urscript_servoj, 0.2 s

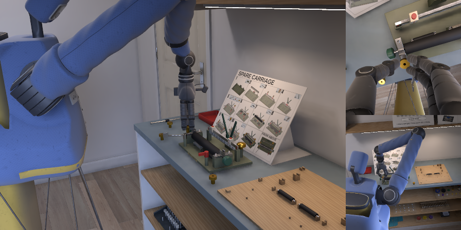R joints 127 20 -119 125 -58 20 -69, 584 -14 94, 0 1 -100, -16 -99 -1, 14, tips 0 -19 176, 15 17 177, -15 18 177. Torso joints 587. Base. Camera 323 -1454 597, 13 94 -30, 99 -15 -5
servoj([2.2211, 0.3531, -2.0746, 2.1816, -1.0165, 0.3554, -1.2087])
rq_move(232)
set_thumb([0.000, -0.019, 0.176])
set_index([0.015, 0.017, 0.177])
set_middle([-0.015, 0.018, 0.177])
set_torso([0.587])
set_base([0.000, 0.000, 0.0000])

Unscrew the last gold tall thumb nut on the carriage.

servoj([2.2433, 0.3422, -2.1016, 2.1861, -0.9853, 0.3583, -1.6435])
rq_move(255)
set_thumb([0.000, -0.012, 0.174])
set_index([0.015, 0.014, 0.176])
set_middle([-0.015, 0.014, 0.176])
